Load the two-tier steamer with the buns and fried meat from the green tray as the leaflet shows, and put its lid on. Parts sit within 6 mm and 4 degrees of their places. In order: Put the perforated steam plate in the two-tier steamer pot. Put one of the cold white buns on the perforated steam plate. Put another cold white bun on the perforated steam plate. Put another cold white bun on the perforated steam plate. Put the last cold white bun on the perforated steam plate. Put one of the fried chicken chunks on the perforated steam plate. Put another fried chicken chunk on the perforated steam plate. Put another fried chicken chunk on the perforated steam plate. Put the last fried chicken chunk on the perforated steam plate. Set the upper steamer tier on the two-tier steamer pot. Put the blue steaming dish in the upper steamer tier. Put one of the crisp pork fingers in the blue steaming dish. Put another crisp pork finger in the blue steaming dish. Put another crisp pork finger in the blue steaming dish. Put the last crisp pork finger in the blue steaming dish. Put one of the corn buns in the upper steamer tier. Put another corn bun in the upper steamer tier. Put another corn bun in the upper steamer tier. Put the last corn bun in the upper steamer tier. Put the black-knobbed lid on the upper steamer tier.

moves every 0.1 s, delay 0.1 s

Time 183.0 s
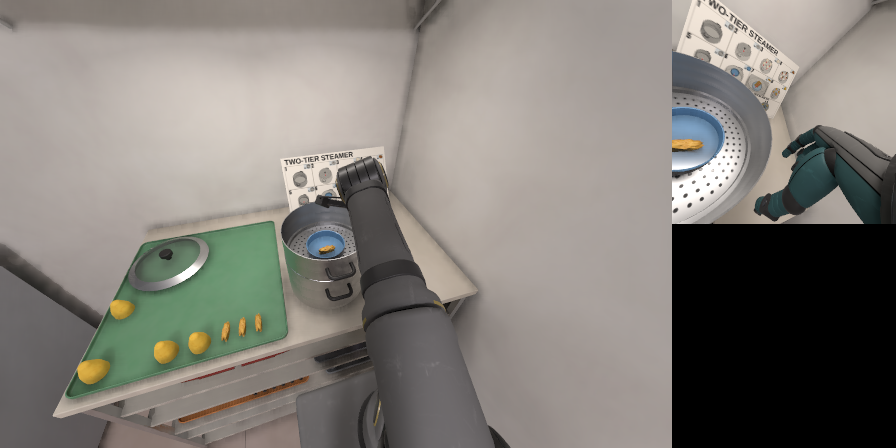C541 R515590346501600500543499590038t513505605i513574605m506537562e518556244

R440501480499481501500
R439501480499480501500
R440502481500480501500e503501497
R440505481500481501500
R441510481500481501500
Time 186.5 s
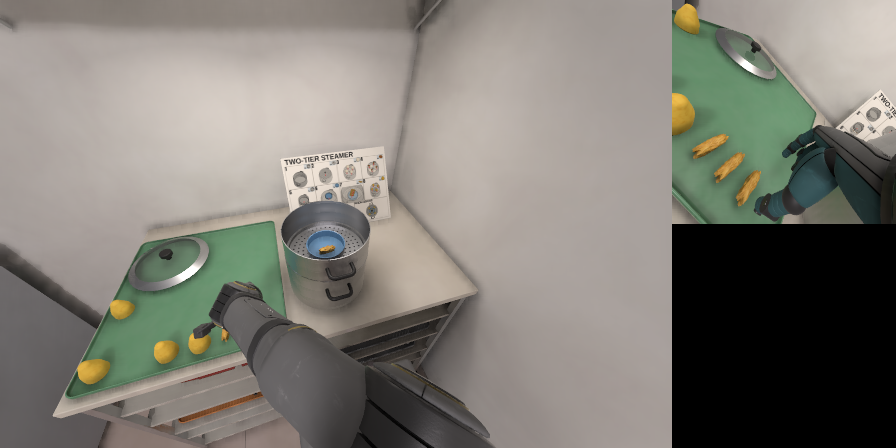C541 R447635324500600500470500595038t513504605i513574605m506537562e512554253

R501514500501500500500
R501523500
R500528500
R500529500
R501527501
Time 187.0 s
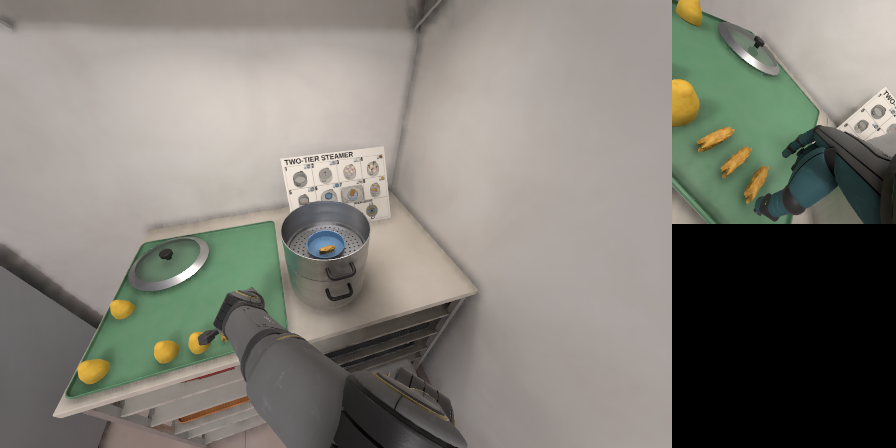C541 R447641323500600501470500595038t513504605i513574605m506537562e507556252

R501521501
R501515501
hold
hold
R501500501
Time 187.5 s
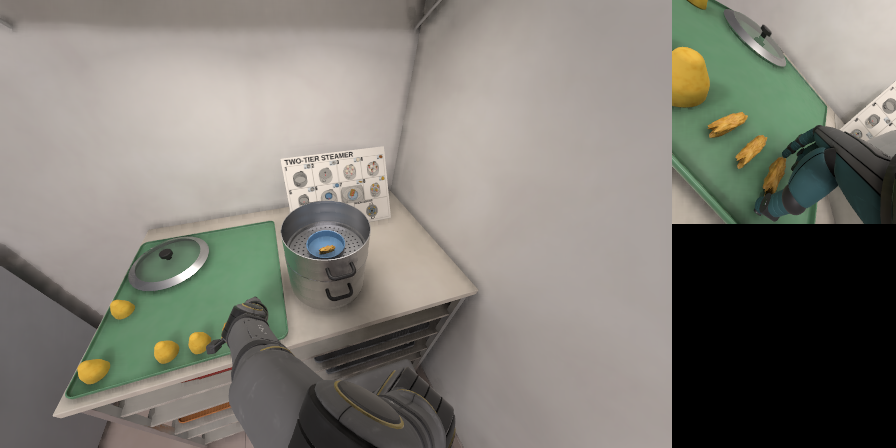C541 R447651323500600501470500595038t513504605i513574605m506537562e501559252

Rt500502500i500496500
Rt500508500i500491500
Rt500511500i500488500
Rt500510500i500495500
Rt500499500
Rt500503500i500495500m500500498
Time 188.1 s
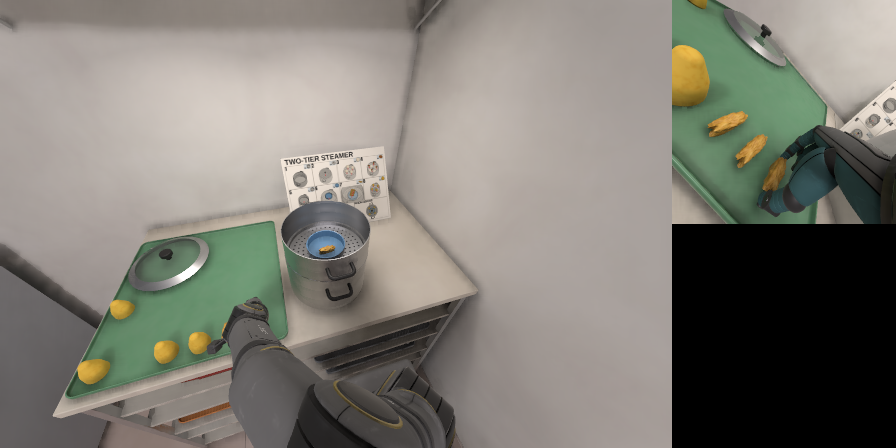C541 R447651323500600501470500595030t513510605i513568605m506537562e501559252

Ri501494500m500500497
Rt501505500i501494500
Rt501506499m500500497
Rm500500497
hold
